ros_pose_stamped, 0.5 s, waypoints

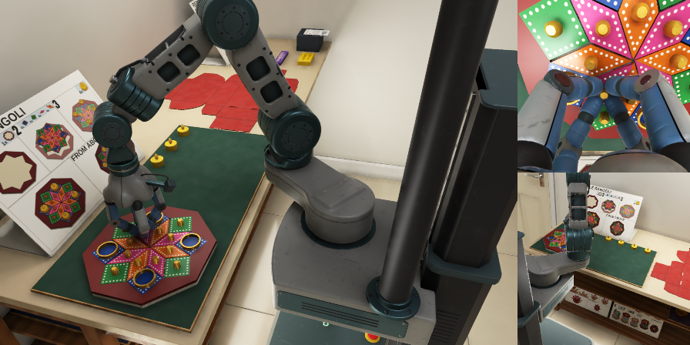R 483 103 47, 0 0 -100, 70 72 0, 10, tips 0 -14 157, 15 0 157, 0 15 157, -14 0 157. Base. Camera 7 636 665, 27 -76 -59, -95 -31 -4
pose: {position: {x: 0.4826, y: 0.1035, z: 0.0473}, orientation: {x: -0.375, y: -0.927, z: -0.001, w: 0.000}}
gripper: {position: 0.0101}
thumb: {thumb_x: 0.0000, thumb_y: -0.0144, thumb_z: 0.1569}
index: {index_x: 0.0153, index_y: 0.0000, index_z: 0.1571}
middle: {middle_x: 0.0000, middle_y: 0.0147, middle_z: 0.1568}
ring: {ring_x: -0.0142, ring_y: 0.0000, ring_z: 0.1568}
base: {forward: 0.0000, left: 0.0000, turn_left: 0.000}

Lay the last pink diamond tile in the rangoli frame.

pose: {position: {x: 0.4825, y: 0.1033, z: 0.0433}, orientation: {x: -0.375, y: -0.927, z: -0.001, w: 0.000}}
gripper: {position: 0.0000}
thumb: {thumb_x: 0.0000, thumb_y: -0.0088, thumb_z: 0.1544}
index: {index_x: 0.0063, index_y: 0.0020, index_z: 0.1522}
middle: {middle_x: 0.0000, middle_y: 0.0066, middle_z: 0.1528}
ring: {ring_x: -0.0060, ring_y: 0.0020, ring_z: 0.1523}
base: {forward: 0.0002, left: 0.0000, turn_left: 0.000}
